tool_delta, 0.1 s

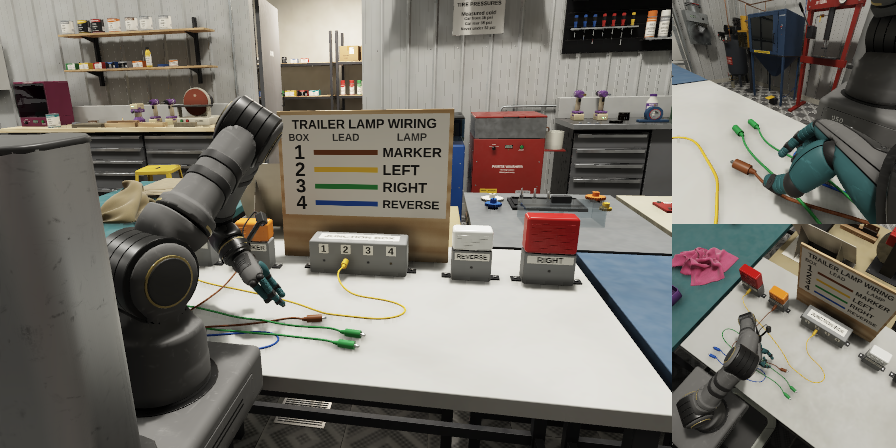R -119 407 868, 64 77 7, 11 0 -99, 16, tips 13 19 104, 13 59 105, 5 36 63. Base. Camera 463, -1 29 96, 100 3 0

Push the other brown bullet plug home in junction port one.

R502504509499500502499t500499500i500500500m500500499 B500500500
